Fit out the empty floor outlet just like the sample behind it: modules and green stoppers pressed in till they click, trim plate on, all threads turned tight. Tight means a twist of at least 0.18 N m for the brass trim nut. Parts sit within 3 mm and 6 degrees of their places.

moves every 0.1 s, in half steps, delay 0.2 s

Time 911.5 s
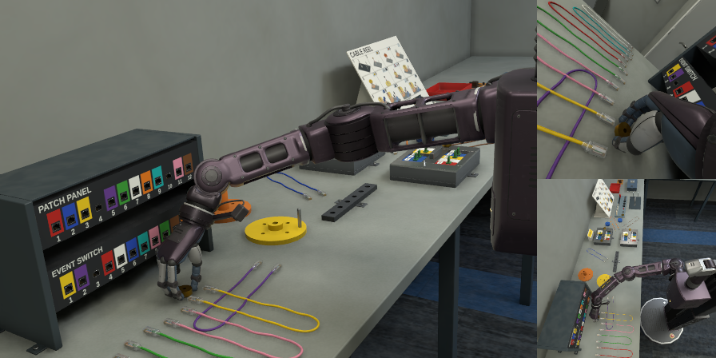C519 R455630490500600500430500429021t513521605i520554605m505555606r491534556l482533550e534571516

Rt500503499i500499499m500498499
Rt500511498i499498499m500495499r500500499l500500499
R501496497t501515497i499497499m499493498r500500497l500500498
R501478497t501511498i499496499m499495499
R501452497t501511497i499495498m500493497l501500498
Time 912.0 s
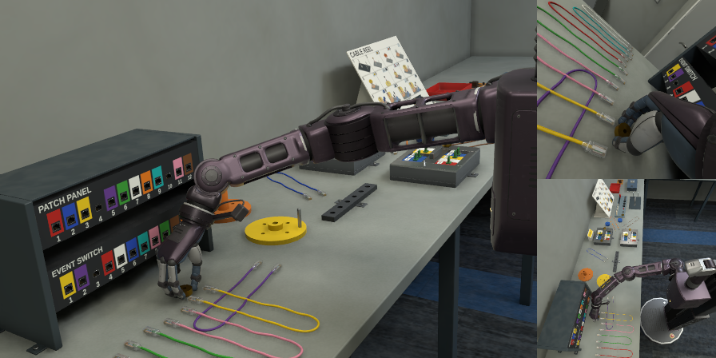C519 R455630490500600500430500429019t513521604i520552605m506554605r491534555l482533550e534571516

R501422497i499494498r500500498l501500498
R506402499t500511497r500500498e504436525
R522402507500494500500t500512497r500500498l500500498e513432538
R543414518500488500500r500500498l500500498
R578446536500478500500t500513497m499493498r500500498
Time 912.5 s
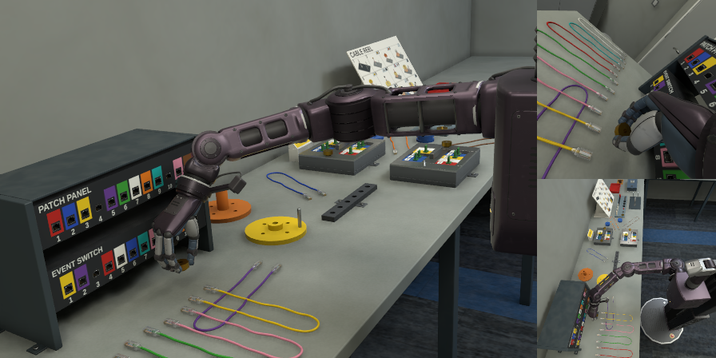C519 R455614490499600500430500429018t513522604i520551605m506554605r492534552l483533547e535564519

R605476549500468500500t501515496i499494498m499492497r500500498l500500498
R621496559500462500500t501516496r500501498
R626500560501462497500l500501499
R625502559501462497500i499493498l500501499e593504578
R622500556499462498500r500501499e589504566
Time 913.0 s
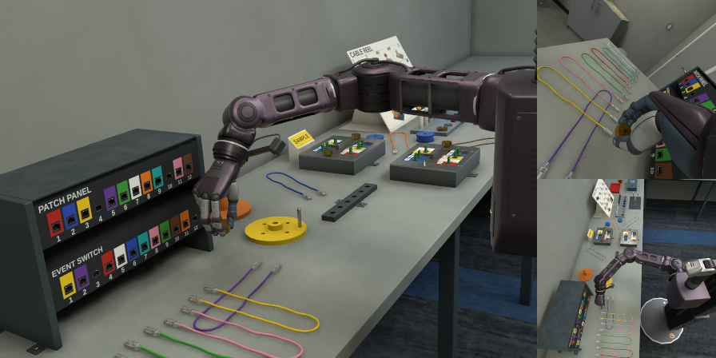C519 R477605500499600500447500415018t513522604i519551605m505554605r492534549l482533544e548556539

R613500552499466498500e584502553
R599502547499470498500
R578502536501476497500
R554500526499482498500
R529500512t500515496r500501499l500501500
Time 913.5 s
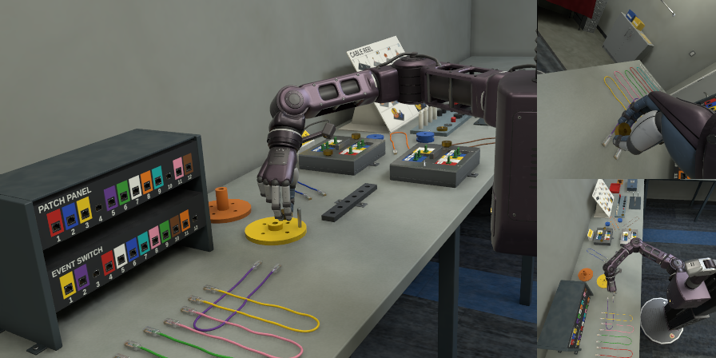C519 R504605513499600500472500404018t513522604i520551605m505554605r492535548l482534543e569556554

hold
R504500498
R501500497502500499500
hold
hold
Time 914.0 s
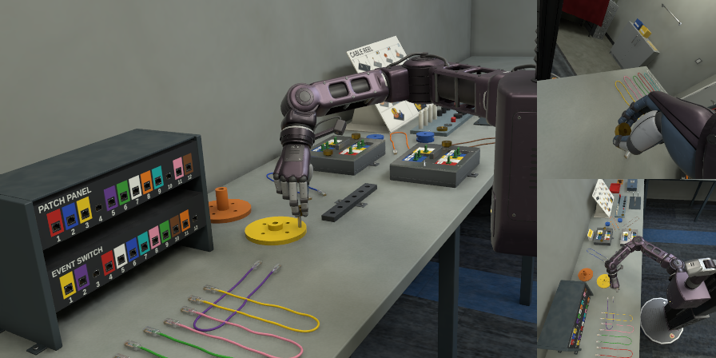C519 R509605516500600500478500402018t513522604i520551605m505554605r492536547l482535543e575557556

B500498499
B500492495
B500483490
B500473485
B499464481
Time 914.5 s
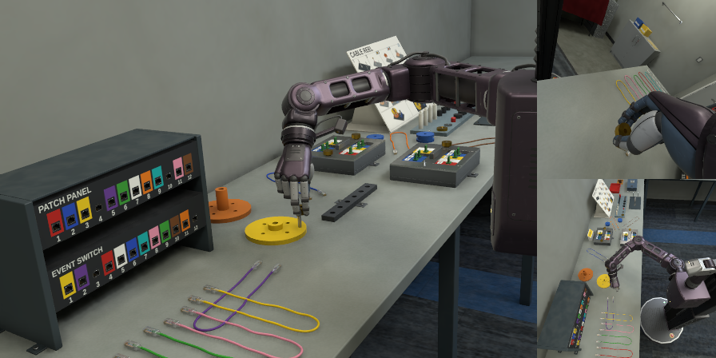C519 R510605518500600501477501403018t513522604i520551605m505554605r492536547l482535543e576557558

B499457477
B499451473
B498446470
R501498497 B498441467
B498438466
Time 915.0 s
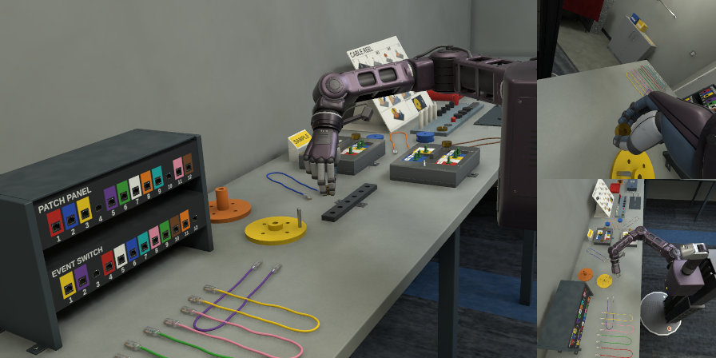C519 R526605545500600501469501405018t513522604i520551605m505554605r492536547l482535543e593557577

B498438465
B498437465
B498439466
B498440467
B498444469
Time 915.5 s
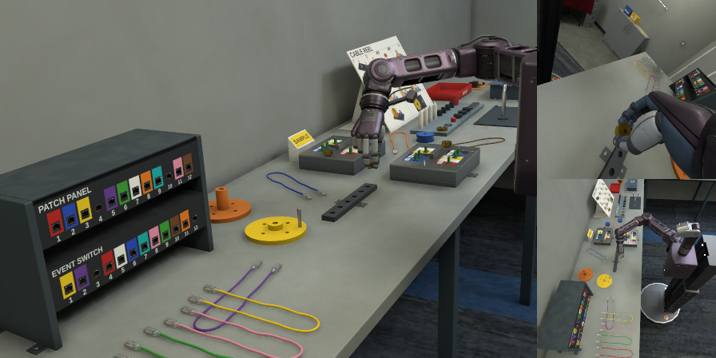C519 R555605583500600501458501409018t513522604i520551605m505554605r492536547l482535543e624557606

B498449472
B499456476
B499465480
B500472484
B500481489
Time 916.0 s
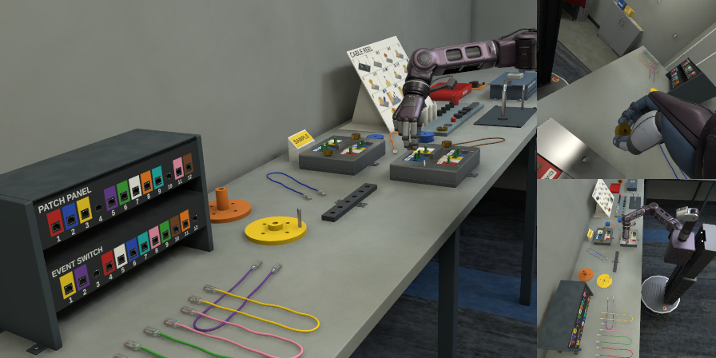C519 R582605612500600500449500414018t513522604i520551605m505554605r492536547l482535543e654557628

Ri499494498m500491496 B500490495
hold
hold
hold
hold
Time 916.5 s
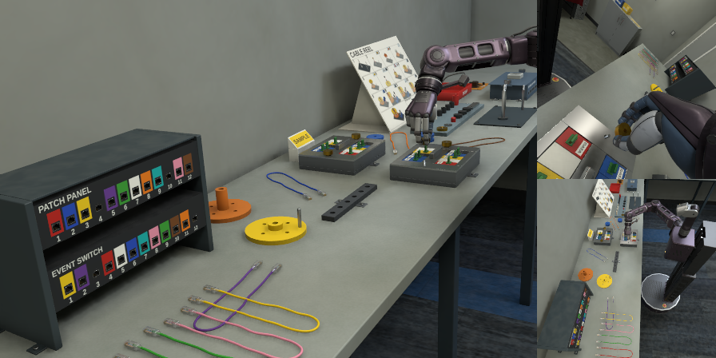C519 R589605618500600501446501416018t513522605i520551605m506554605r492536547l482535543e664557634

R503502501
R499518498
R498534496
R498542496500498500500
R499540498
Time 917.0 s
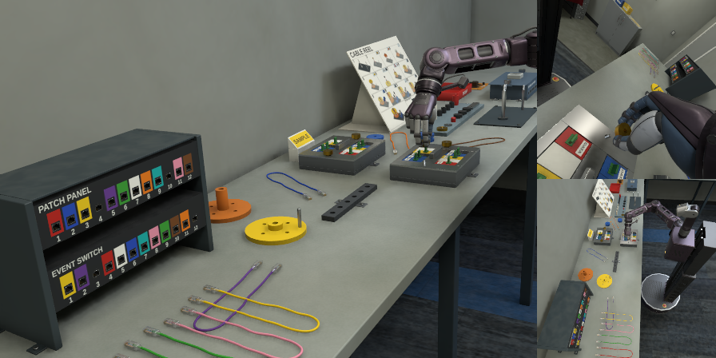C519 R589607618500600501446501416018t513522605i520551605m506554605r492536547l482535543e664558634

R499524498
R501510497
hold
hold
hold
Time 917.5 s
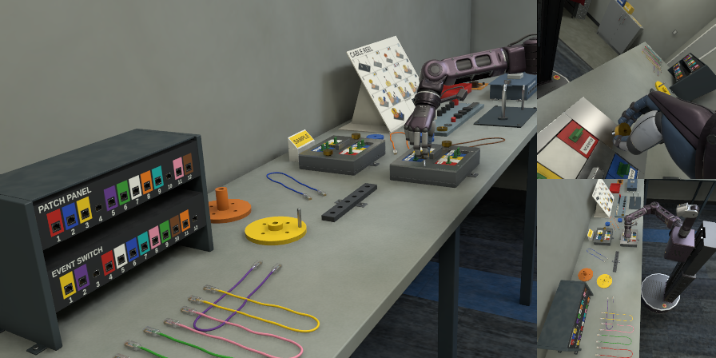C519 R589614618500600500447500415018t513522605i520551605m506554605r492536547l482535543e663562634

hold
hold
R498498496
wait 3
R501500493499500503500
R502500490498500505500
hold
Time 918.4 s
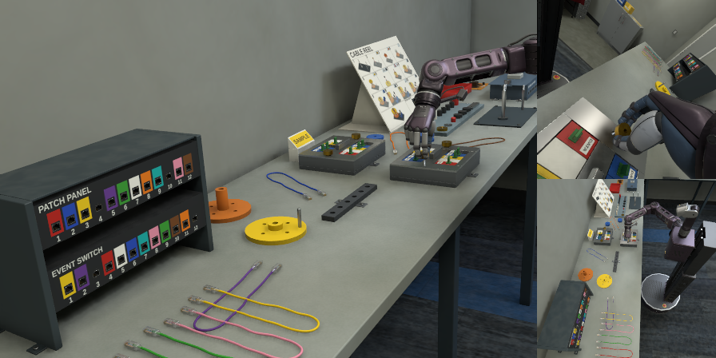C519 R588614618500600500447500415018t513522605i520551605m506554605r492536547l482535543e663562634

hold
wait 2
R502500499501500497500
R502502499
R499504498
R499506498
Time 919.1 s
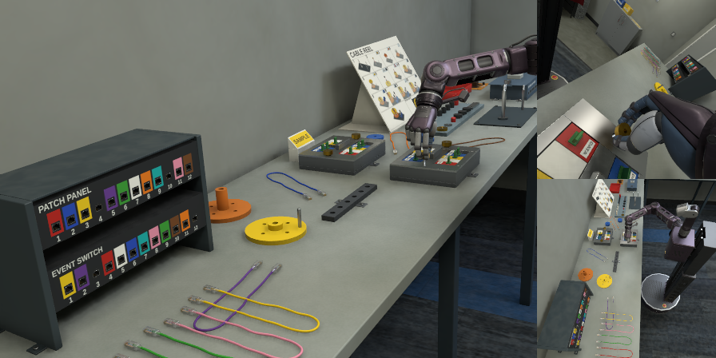C519 R589614617499600500447499415018t513522605i520551605m506554605r492536547l482535543e664562634

R501506497
R501508497
R500510496
R498508496
R499506498
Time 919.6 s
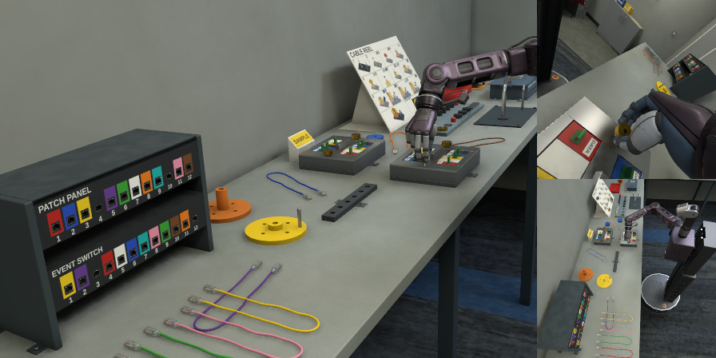C519 R589616617499600500447499415018t513522605i520551605m506554605r492536547l482535543e664563634

hold
R501500497
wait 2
Rt501508498i500497499m500495498
Rt499500500i500499500m500499500
Rt500498500i500502500m500502500
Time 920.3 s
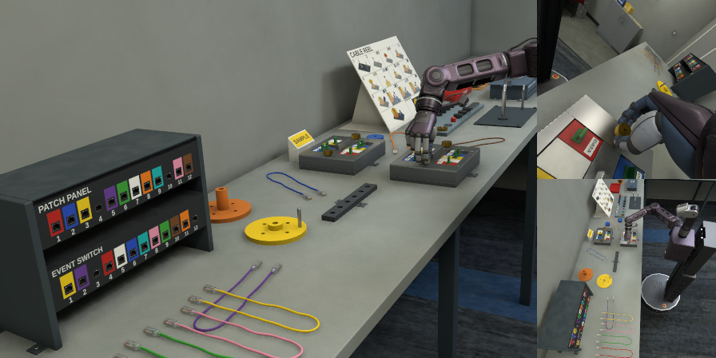C519 R589618617499600500447499415019t513521605i520551605m506554605r492536547l482535543e664564634

R501500497t500496500i500504500m500504500
Rt500490500i500514500m500511500r500500501l500500501
Rt500489500i500516500m500513500r500497503l501498504
Rt500493500i500512500m500509500r500498505l500499503
Rt500498500i500505500r500499503l501498504
Rr500500502l500499503
Rr500500502l501499503
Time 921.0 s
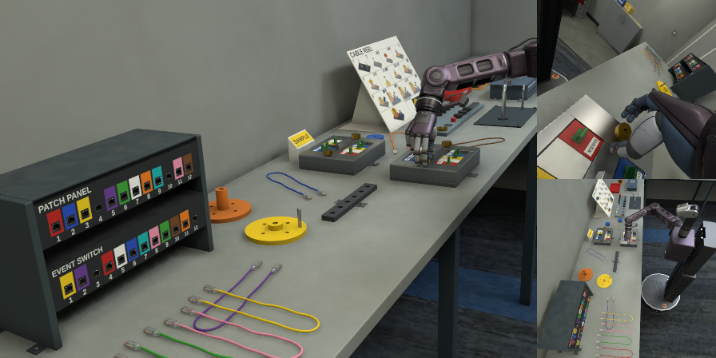C519 R589618617499600500447499415044t513510605i520567606m506567606r492534550l482534546e664564634

R495500496
R492500493r500500502
R490500489499500498500r500500502l500500501
R494500485
R500500478r500500502
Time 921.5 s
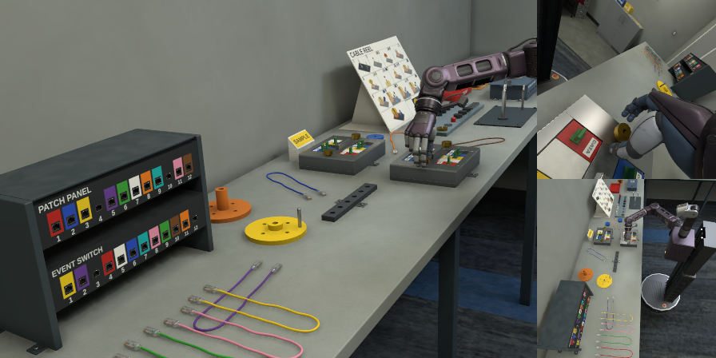C519 R588618617499600500447499415045t513511605i520568606m506568606r492534553l482533549e663564634

R504500469e503492501
R502498465
R494498463t501505500
R482498469
R471500479t499509500
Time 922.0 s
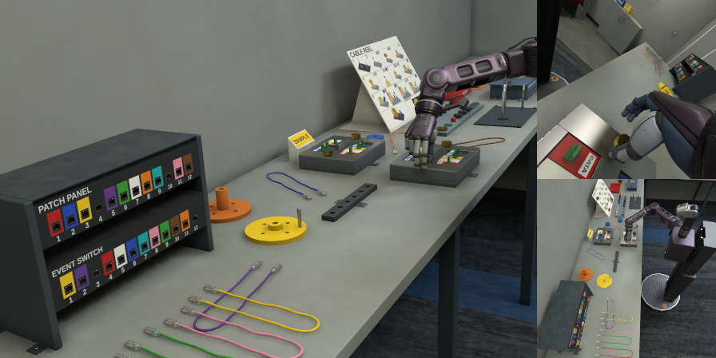C519 R588618612500600499447499415050t512505605i520568606m506568606r492534556l482533550e663563634

R468500494t497510499
R469500510t494508499
R476500524t493504499
R489500531t493499500
R503500532t494495500
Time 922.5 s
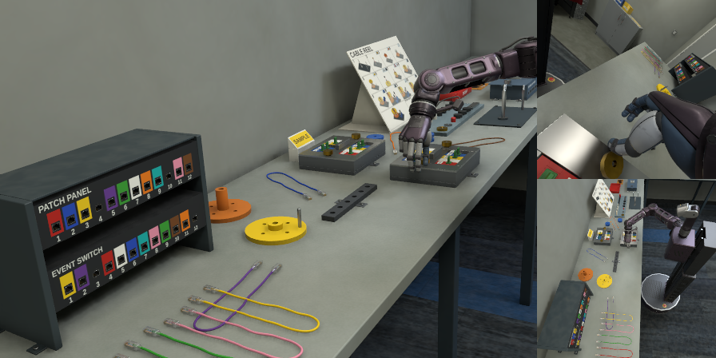C519 R583618608500600499447499415039t517516604i520568606m506568606r492534556l482533550e657563633

R518502526t496492501
R526502516t498489501
R532502501t502488501
R532500488t506489501
R525500474t510492501
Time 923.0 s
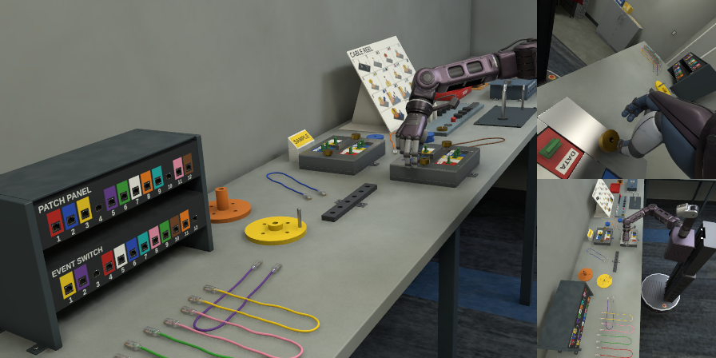C519 R583618615499600499447499415038t505518603i520568606m506568606r492534556l482533550e658564633

R512500467t512498501e507494501
R495500464t510504501e496492500
R481498472t507507501
R471498484t503508500
R470500500t499509500
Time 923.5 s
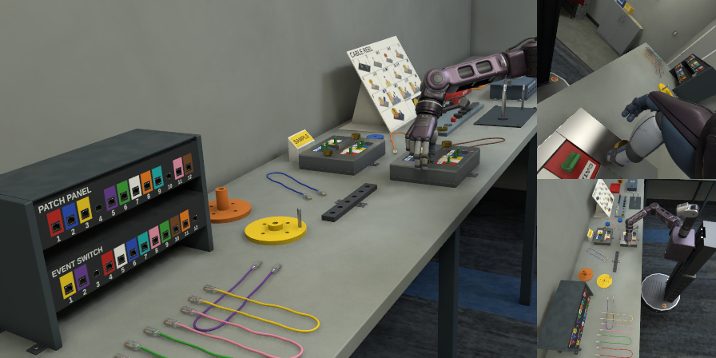C519 R587618610500600499447499415053t514503604i520568606m506568606r492534556l482533550e662563634

R472500512t496508500
R480500522t494506500
R489500531t492501500
R504502534t490496500
R519504528t489491501
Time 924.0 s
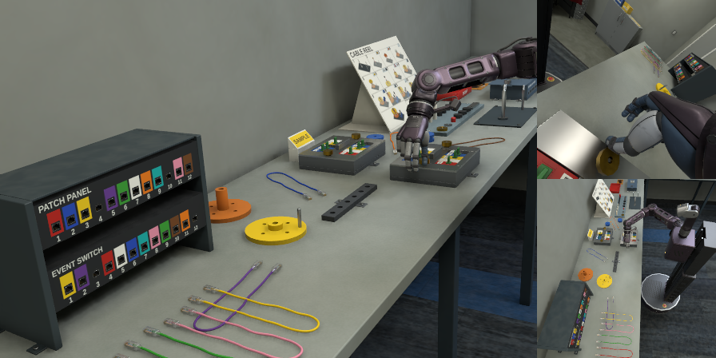C519 R582618609500600499447499415039t522517604i520568606m506568606r492534556l482533550e656563633

R530504518t491486501
R536504504t497482502
R533502490t502482501
R527502474t508486501
R512500467t512494501
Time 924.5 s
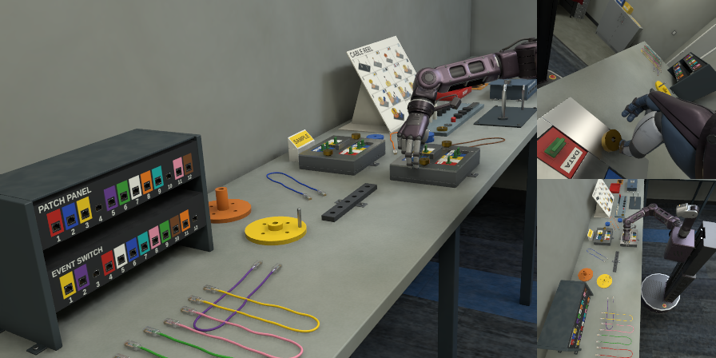C519 R584618614499600499447499415039t502517603i520568606m506568606r492534556l482533550e660564633

R495500464t512500501e491490500
R481500472t510505501e477492499
R469498484t505508500e471500497
R468500499t501510500e476504497
R471500513t497511500
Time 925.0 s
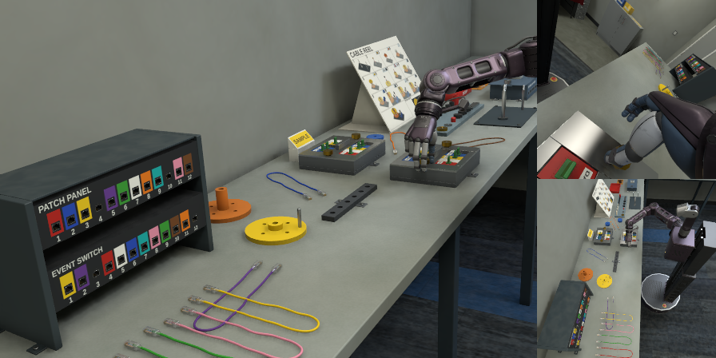C519 R586618609500600499447499415056t516500604i520568606m506568606r492534556l482533550e661563634

R479500525t491510500
R490500532t489505501
R506504533t487499501
R520504530t488492501
R525506521t489486501
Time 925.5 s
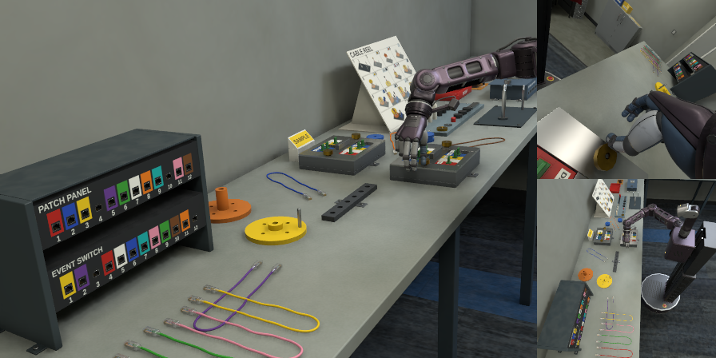C519 R581618611500600499447499415035t522520603i520568606m506568606r492534556l482533550e656563633

Rt493480502
Rt498477503
Rt504479502
Rt507487501
Rt506500500
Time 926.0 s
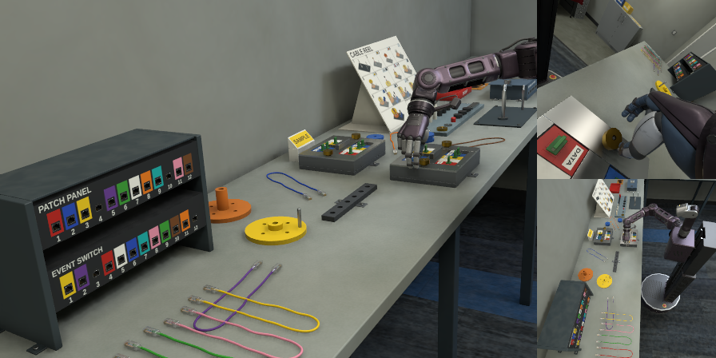C519 R584618615500600499447499415042t504513604i520568606m506568606r492534556l482533550e659564633

Rt504507500
Rt503509500
hold
R500498496t502507500
Rt502507500
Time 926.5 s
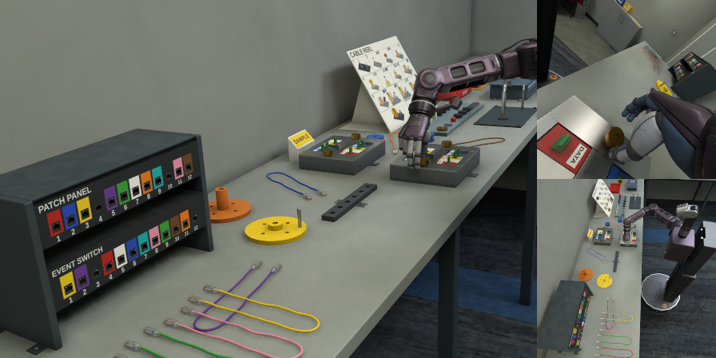C519 R584619615500600499447499415050t511506604i520568606m506568606r492534556l482533550e659564633

Rt502508500
hold
Rt502509500
R510498488t503510500
R519498481t503510499
R519498472t504511499
R511498465t506513499
R497498463t505514499
